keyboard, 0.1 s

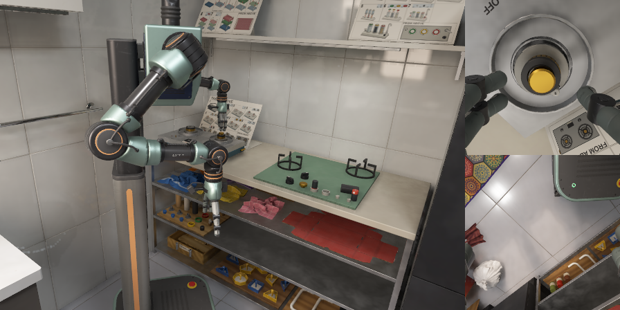R -40 578 948, 1 100 0, -26 0 97, 126, tips 0 -75 146, 12 74 147, -12 74 147. L -43 504 1858, 0 100 0, -26 0 97, 64, tips 0 41 146, 12 -40 146, -12 -40 147. Base. Camera 1446, 2 34 94, 100 -5 0

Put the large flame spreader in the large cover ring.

-
